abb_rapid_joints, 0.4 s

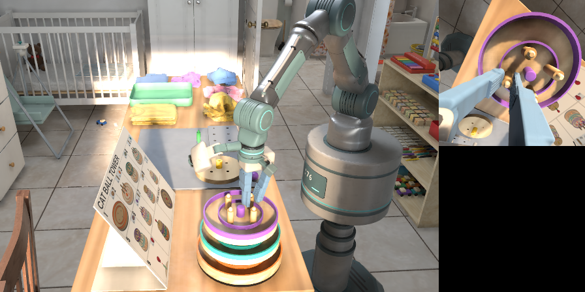R joints -26 34 93 -1 53 116, 558 256 168, 1 -1 -100, 100 1 1, 16. Torso joints 170. Base. Camera 977 1077 823, -33 -82 -47, -93 37 1
MoveAbsJ [-26.2,33.6,93.3,-0.9,52.5,116.2], vmax, fine, tool0;
g_MoveTo 16.2;
Set_torso [170.1];
Set_base [0.0,0.0,0.0];

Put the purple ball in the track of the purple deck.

MoveAbsJ [-26.2,33.6,93.3,-0.9,52.4,116.3], vmax, fine, tool0;
g_MoveTo 27.2;
